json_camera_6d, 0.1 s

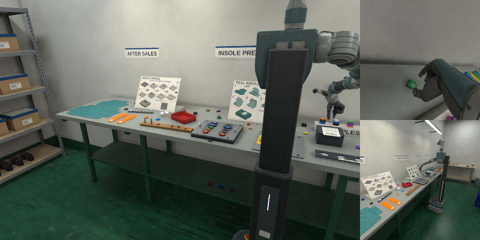R 1001 -23 1469, 4 93 35, 90 -19 40, 21, tips 15 22 124, 15 72 125, 6 43 74, -10 40 66, -21 39 60. Base. Camera 603, -4 -93 -35
{"arm": {"position": [1.001, -0.023, 1.469], "rotation": [-0.436, -0.303, 0.847, 0.899, -0.185, 0.396], "gripper": 0.021, "thumb": [0.015, 0.022, 0.124], "index": [0.015, 0.072, 0.125], "middle": [0.006, 0.043, 0.074], "ring": [-0.010, 0.040, 0.066], "little": [-0.021, 0.039, 0.060]}, "base": [0.000, 0.000, 0.000]}

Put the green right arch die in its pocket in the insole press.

{"arm": {"position": [1.001, -0.017, 1.472], "rotation": [-0.436, -0.303, 0.847, 0.899, -0.185, 0.397], "gripper": 0.021, "thumb": [0.015, 0.021, 0.124], "index": [0.015, 0.072, 0.126], "middle": [0.006, 0.043, 0.074], "ring": [-0.010, 0.040, 0.066], "little": [-0.021, 0.039, 0.060]}, "base": [0.000, 0.000, 0.000]}
